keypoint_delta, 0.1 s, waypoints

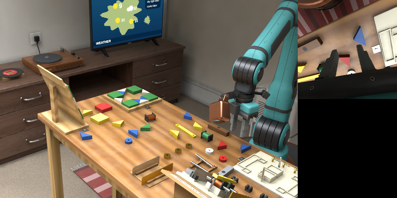R 334 637 1136, -1 100 0, 50 1 -86, 40. Base. Camera 702, 1 42 91, 100 -3 0

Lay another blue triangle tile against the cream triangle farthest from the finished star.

R518510482497501495507500501 B500499500
